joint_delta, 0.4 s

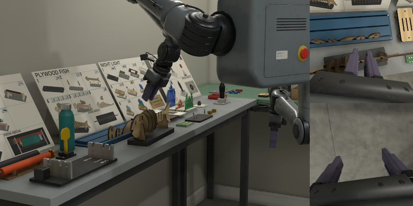R joints -10 -4 29 118 15 -103 99, 324 -431 812, 9 -1 -100, 60 -80 6, 94. L joints 120 7 -127 106 -60 -10 16, 543 60 1021, 51 9 -85, 17 -98 0, 18. Torso joints 516. Base. Camera -1063 1220 1321, 79 -59 -16, -60 -80 -1

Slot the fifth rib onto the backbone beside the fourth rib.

R500501500501500499500500 L459613509465657500084500 T499 B500500500
